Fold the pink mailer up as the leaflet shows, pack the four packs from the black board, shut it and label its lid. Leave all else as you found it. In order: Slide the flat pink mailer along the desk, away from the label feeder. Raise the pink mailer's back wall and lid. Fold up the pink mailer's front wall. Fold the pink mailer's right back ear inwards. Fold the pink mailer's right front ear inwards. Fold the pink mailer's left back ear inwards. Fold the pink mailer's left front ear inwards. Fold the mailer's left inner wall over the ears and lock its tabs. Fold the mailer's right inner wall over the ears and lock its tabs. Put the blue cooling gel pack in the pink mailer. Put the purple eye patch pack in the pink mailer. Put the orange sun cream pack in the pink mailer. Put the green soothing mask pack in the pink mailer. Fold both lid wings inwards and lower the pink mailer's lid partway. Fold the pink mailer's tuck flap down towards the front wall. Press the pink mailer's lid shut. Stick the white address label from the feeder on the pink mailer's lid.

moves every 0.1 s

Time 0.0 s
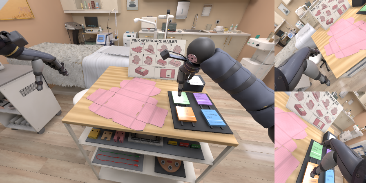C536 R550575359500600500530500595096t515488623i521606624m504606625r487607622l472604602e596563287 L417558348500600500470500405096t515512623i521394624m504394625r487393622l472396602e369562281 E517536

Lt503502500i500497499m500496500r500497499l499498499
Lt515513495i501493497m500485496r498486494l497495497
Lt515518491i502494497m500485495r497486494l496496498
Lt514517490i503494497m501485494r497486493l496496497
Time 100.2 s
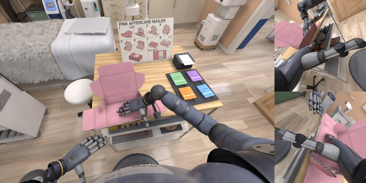C554 R500657320504600503400504495096t622502532i526646594m503659594r481647595l460623585e585621279 L442660266512598514430518431096t622499531i527354594m505346601r482355597l461377585e410599169 E492554

Ri500490511m501489513r502494507 L499501501500500499500
Ri501489511m502489513r503491509
Ri502489511m503489513r504491510
Ri502489511 L495499508
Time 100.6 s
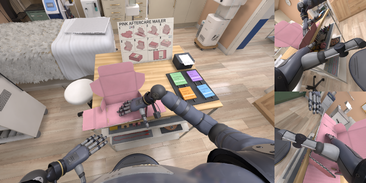C554 R500657320503600503400504495096t622502532i527645595m504658595r482646596l460623585e585621279 L442660266513598514430519431096t622499531i527354594m505346601r482355597l461377585e411599169 E492554

Ri502491509r503494507 L487493520
Ri501492509r501494507 L481489530
Ri500493508m500490512 L479488534500502500500
Ri498494507m498490512r499493508 L481489536500504500500
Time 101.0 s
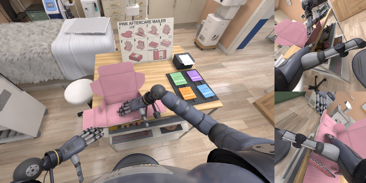C554 R500657321504600503400504495096t622502532i528645595m506658595r484646596l460623585e585621279 L437657274513598514430519431096t622499531i527354594m505346601r483356597l461377585e403604178 E492554

Ri497493508m497490512r498492509 L482491537500505500500r499499500e474516538
Ri496493508m496489512r498490510 L489495538499506499500m499500500r499500500e478517541
Ri497492509m497489513r498490510 L500499539499506499500m498499499r500500501
Ri498491509r499491509 L511502537500506500500m497499498
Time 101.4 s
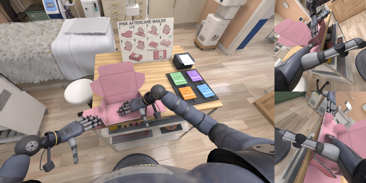C554 R500656320504600503400504495096t622502532i525645595m503658595r481646596l460623585e585621280 L432653290515598512425519437096t622499531i527354594m505347603r482356598l461377585e393611196 E492554

Ri500491510m500491511r501491509 L522503530500505500500m497499498
Ri502490510m502491511r503491509 L528504519500504500500m498498498
Ri503491509m504491511r505490510 L529506506500503500500i500498497m501500500r500500499
Ri503490510m504491511r506490510 L523506499i501496494
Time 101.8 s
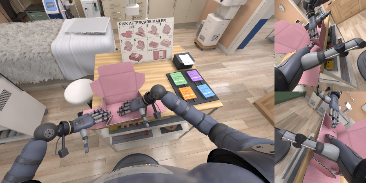C554 R500656320503600503400503495096t622502532i527644596m504658596r482645597l460623585e585621279 L444655299515598511420519443096t622499531i527354594m502345600r482355598l461377585e395618207 E492554

R504519498i503491510m503490512 L511504499m502501501r500500499
Ri501492509r503491510 Li502497494
Ri499491509m500489512r501491509 Li502497495
Ri497491510m498489513r499491509 L491501498e498497495
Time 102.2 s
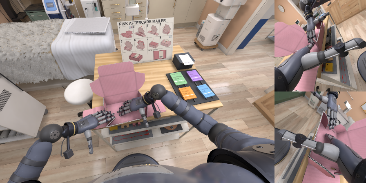C554 R500656321503600503400503495096t622502532i529644596m507658596r485645597l460623585e585621279 L447655298515598511420519443096t622499531i527351590m504346601r482355597l461377585e397619207 E492554

Ri495491509m496489512r497491509 L475501492e491488487
Ri494490510m495489512r496491509 L461499488500501500500i501500500e483479482
Ri495491509m495489512r497490509 L454495487i500503505e480475483
Ri496490509m497490511r499491509 L451490491500503499500i499505507e480476488
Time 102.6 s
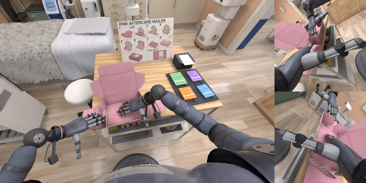C554 R500656320503600503400503494096t622502532i524644596m502657597r480644598l460623585e585621280 L433654294515598512419519444096t622499531i528350588m504346601r482355597l461377585e391611200 E492554

Ri499490509m500491510r502492508 L448486496500506498500i499504506e480479496
Ri502490510m503492510r505493508 L446492502501509495500i499504505e483487506
Ri505494507m506494508r507493508 L447507508503511492500i499503504
Ri506496506m507495508r508493508 L447518512505513489500
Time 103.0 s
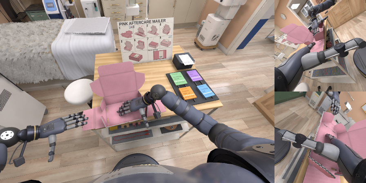C554 R500656321503600503400504495096t622502532i527645595m504658595r482646597l460623585e585621279 L411651293524596512415527455096t622499531i527356596m504346601r482355597l461377585e384606202 E492554

Ri506495506m506493509r507492508 L448523513505514489500
Ri503493508m504490512 L458519511505511491500
Ri499492509m500489513r501491510 L478511506502506495500
Ri495493508m495489513r497489511
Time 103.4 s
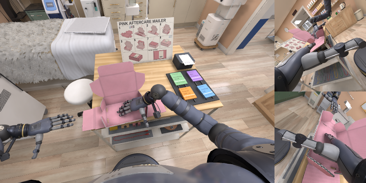C554 R500656321503600503400504496096t622502532i531645595m509659595r486646596l460623585e585621279 L395658297539591514414542471096t622499531i527356597m504346601r482355597l461377585e382608216 E492554

Ri492494507m492489513r493489511
Ri490493507m491489512r492489510
Ri492493507m492489512r494488511
Ri496493507m496489512r497489511
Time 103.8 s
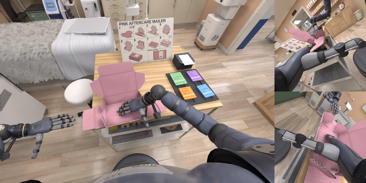C554 R500656320503600503400503494096t622502532i522644595m500658596r478645597l460623585e585621280 L395658297539591514414541471096t622499531i527356597m504346601r482355597l461377585e381608217 E492554

Ri501491509m501489512r502491510 L499502504
Ri505491510m506490512r507491509 L499502504
Ri509490510m510491511r511491509
Ri509491509m511491510r512492507 L499502502500500500500
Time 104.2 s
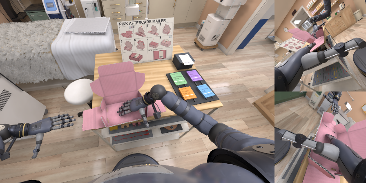C554 R500656321503600504400503494096t622502532i527644596m505658596r483645597l460623585e585621279 L395658297538591513414541470096t622499531i527356597m504346601r482355597l461377585e382608217 E492554

Ri508489510m509491510r510492508
R505517496i503490510m505491511r506492508
R504501495i498491510m499492510r500492509
R503482496i492491509m493491511r494491509
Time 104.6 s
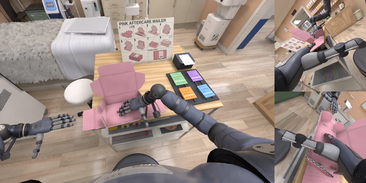C554 R500655320506600502400506496096t622502532i532642598m509657597r488644599l460623585e585621280 L396658297538591514414541471096t622499531i527356597m504346601r482355597l461377585e382608216 E492554

R502466498499499488500i489493507m489489512r490493507
R500456501500501492500i490500499m489489510r490500499
R498459499499508496500i499506494m498500499r498506494e487494516 L501500500
R496468496498516497500i505507493m504506494r503507493
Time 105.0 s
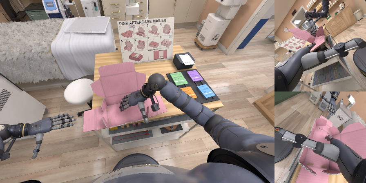C554 R501641319514599501401514498096t622502532i520637603m498645610r478639604l460623585e581617287 L396658296538591513414541470096t622499531i527356597m504346601r482355597l461377585e382608215 E492554

R494479494498521497500m506508492
R493486494498524498500r503502498 L499500500
R494490493498526499500i501501499
R494492493498527499500 L500500500
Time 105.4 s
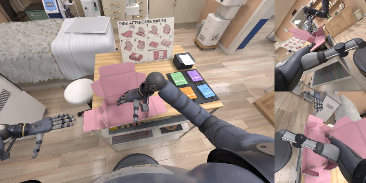C554 R498632316515598491408518534096t622502532i526643597m504653602r482645598l460623585e576619287 L396658297538591513414541470096t622499531i527356597m504346601r482355597l461377585e382608216 E492554

R495494493498527498500
R494494492498527498500
R494494492498528499500e484505498
R494494492497528499500e491497507
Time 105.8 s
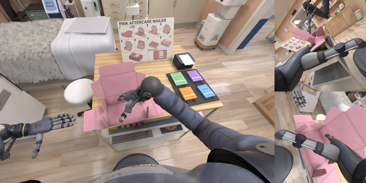C554 R495629313512598482429521568096t622502532i526643597m504653602r483645598l460623585e570622286 L396658297538591513414541470096t622499531i527356597m504346601r482355597l461377585e382608216 E492554

R494495493497528499500e496490517
R495495494498527499500e496487521
R497497496499517499500e497491514
Re499496506
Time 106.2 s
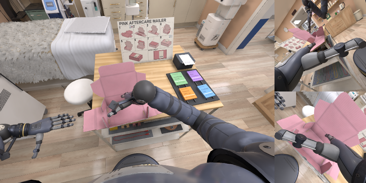C554 R493627310506597476458524587096t622502532i526643597m504653602r483645598l460623585e568618292 L396658297538591513414541470096t622499531i527356597m504346601r482355597l461377585e382608215 E492554

R500500499500501500500
hold
hold
hold
hold
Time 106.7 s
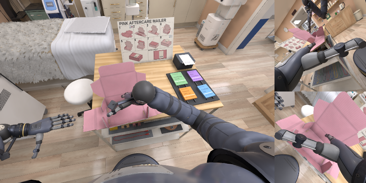C554 R493627310505597476459524588096t622502532i526643597m504653602r483645598l460623585e568618293 L396658297538591513414541470096t622499531i527356597m504346601r482355597l461377585e382608216 E492554

R500500499
R500500498
hold
hold
Rt499498503i500498503m500497504r500496504l501498502
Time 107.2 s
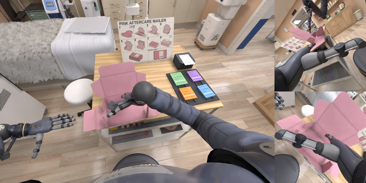C554 R493627309505597476458524588096t622502532i526643597m504653602r483645598l460623585e568618293 L396658297538591513414541470096t622499531i527356597m504346601r482355597l461377585e382608216 E492554

Rt488487535i496474522m500456523r504469522l512480518
Rt466481562i495462527m500455522l511482517
Rt438484571i496469520m500474511r503478513l508485512
Rt413497554m500490502r502487505l502496503
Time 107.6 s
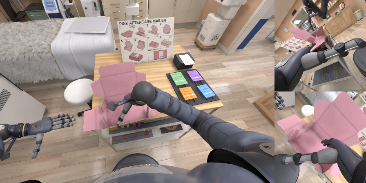C554 R493627309505597476458524588096t588482594i522610622m504611624r486615619l471604602e568618293 L396658297538591513414541470096t622499531i527356597m504346601r482355597l461377585e382608216 E492554

Rt428505529m500495501l501500500
hold
hold
Rt495502500
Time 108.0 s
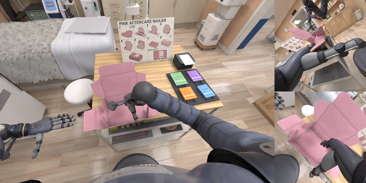C554 R493627309505597476458524588096t517487623i521606624m504607625r488607622l472604602e568618293 L396658297538591513414541470096t622499531i527356597m504346601r482355597l461377585e382608216 E492554

Rt498504501i500499500m500499500r500499500
R502503497498503499500t499510501i500495501m500495500r500495500l500497502e502499501
R504510494496508499500t500510501i500492501r500495500e506498501
R505514493496510498500t500508501i500492501m500495500r500495500e509497501
